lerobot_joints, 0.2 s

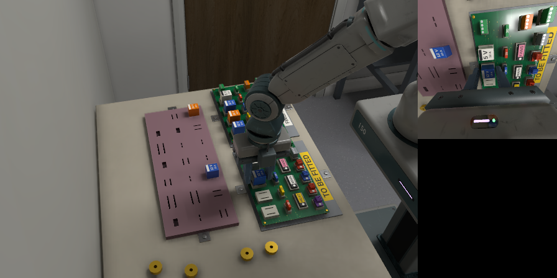R joints -43 39 -48 122 47 40 53, 480 29 32, 0 1 -100, -100 0 0, 38. Torso joints 549. Base. Camera 711 566 730, -15 -69 -71, -98 22 0
{"j1.pos": -42.5, "j2.pos": 38.8, "j3.pos": -48.0, "j4.pos": 121.8, "j5.pos": 46.8, "j6.pos": 40.4, "j7.pos": 52.6, "grip.pos": 34, "t1.pos": 548.7, "forward.pos": 0.0, "left.pos": 0.0, "turn_left.pos": 0.0}

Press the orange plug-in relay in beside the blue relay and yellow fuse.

{"j1.pos": -43.4, "j2.pos": 37.8, "j3.pos": -49.1, "j4.pos": 121.8, "j5.pos": 45.7, "j6.pos": 41.2, "j7.pos": 53.4, "grip.pos": 34, "t1.pos": 548.8, "forward.pos": 0.0, "left.pos": 0.0, "turn_left.pos": 0.0}
